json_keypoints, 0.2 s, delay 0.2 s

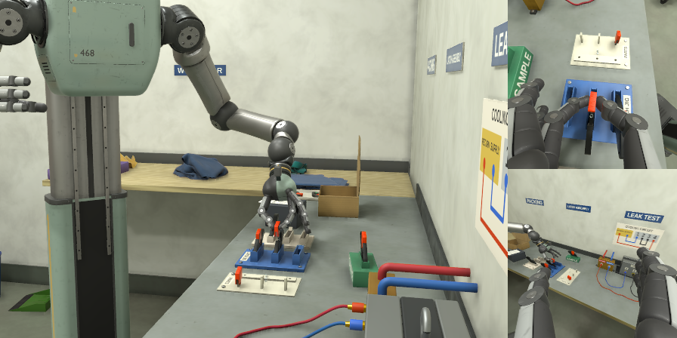R 455 -264 436, 42 91 -7, 89 -40 20, 126, tips 0 -75 145, 23 74 147, 0 74 147, -23 74 147. L 398 348 101, 51 -40 -76, -68 -73 -6, 2, tips 0 12 144, 23 -78 144, 0 -8 146, -23 -78 145. Base. Camera 1595 -495 477, -83 53 -15, 54 84 0
{"right": {"points": [404.9, -373.0, 444.5, 389.7, -235.3, 421.1, 520.4, -293.2, 451.0], "thumb": [0.0, -75.3, 145.1], "index": [23.0, 73.6, 146.7], "middle": [0.0, 73.6, 146.7], "ring": [-23.0, 73.6, 146.7]}, "left": {"points": [337.2, 396.4, 192.8, 390.4, 339.9, 100.7, 405.6, 356.4, 102.1], "thumb": [0.0, 11.7, 143.8], "index": [23.0, -77.7, 144.5], "middle": [0.0, -8.5, 146.0], "ring": [-23.0, -77.9, 145.3]}, "base": [0.0, 0.0, 0.000]}

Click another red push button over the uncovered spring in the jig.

{"right": {"points": [404.8, -372.7, 444.4, 389.5, -235.0, 421.1, 520.3, -293.0, 451.0]}, "left": {"points": [331.3, 397.9, 189.7, 388.2, 344.7, 97.9, 401.3, 359.7, 99.5], "thumb": [0.0, -15.2, 128.8], "index": [23.0, -77.8, 144.4], "middle": [0.0, 30.3, 117.6], "ring": [-23.0, -77.5, 145.5]}, "base": [0.1, 0.0, 0.000]}
